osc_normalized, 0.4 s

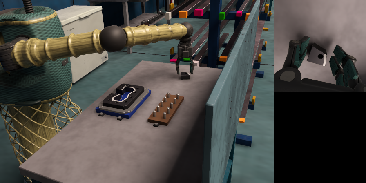R 833 218 42, 0 0 -100, 98 22 0, 63. Base. Camera 1036 -1237 687, -29 84 -47, 95 29 -8

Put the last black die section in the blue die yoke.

[0.004, 0.001, -0.061, 0.000, 0.000, 0.000, -0.12, 0.000, 0.000, 0.000]
